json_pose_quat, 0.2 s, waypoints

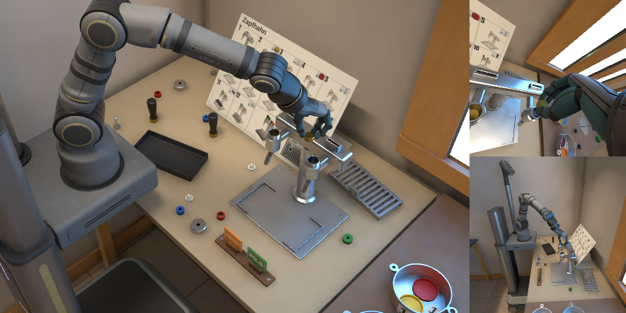R 407 -358 313, -1 0 -100, 82 -58 -1, 15, tips 13 24 104, 20 50 105, 5 53 105. Base. Camera -339 -879 1198, 48 48 -73, 72 -70 1
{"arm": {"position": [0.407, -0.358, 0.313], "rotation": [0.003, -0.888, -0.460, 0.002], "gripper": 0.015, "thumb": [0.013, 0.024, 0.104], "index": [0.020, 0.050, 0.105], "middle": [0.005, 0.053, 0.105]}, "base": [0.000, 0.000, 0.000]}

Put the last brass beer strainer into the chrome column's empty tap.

{"arm": {"position": [0.401, -0.383, 0.306], "rotation": [-0.002, -0.894, -0.449, 0.000], "gripper": 0.000, "thumb": [0.013, 0.031, 0.103], "index": [0.020, 0.049, 0.105], "middle": [0.005, 0.049, 0.103]}}
